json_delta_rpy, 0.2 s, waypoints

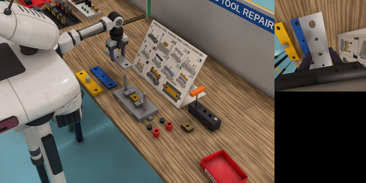R 697 371 128, 0 0 -100, 100 0 0, 56. Base. Camera -26 -871 1140, 42 62 -66, 82 -57 -1

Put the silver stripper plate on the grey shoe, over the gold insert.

{"arm": {"position": {"x": -10.9, "y": -49.0, "z": 32.0}, "rotation": {"roll": -0.1, "pitch": -0.1, "yaw": -0.1}, "grip": 0.42}}
